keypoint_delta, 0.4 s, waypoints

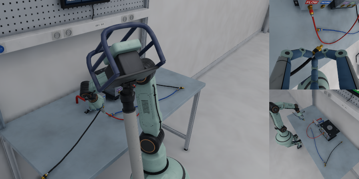R -174 838 1174, 21 84 50, 96 -27 4, 8, tips 0 -14 133, 10 5 128, -10 7 133. Base. Camera 1009, 2 51 86, 100 -4 0

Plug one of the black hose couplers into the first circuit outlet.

R535500487514498498499502496t500505497i499499501m506494495
